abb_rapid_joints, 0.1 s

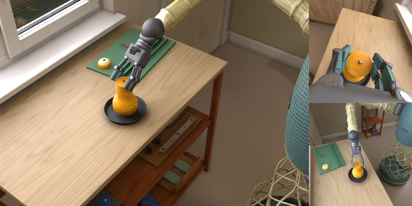R joints 106 35 67 102 107 28 -8, 811 54 164, 28 66 -69, 92 -40 0, 63. Torso joints 597. Camera 231 1165 1195, 28 -68 -67, -93 -38 0
MoveAbsJ [105.8,35.2,66.7,102.0,106.5,27.9,-8.3], vmax, fine, tool0;
g_MoveTo 63.3;
Set_torso [596.9];

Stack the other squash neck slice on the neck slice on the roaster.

MoveAbsJ [105.6,35.2,66.7,101.9,106.6,27.9,-8.4], vmax, fine, tool0;
g_MoveTo 84.5;
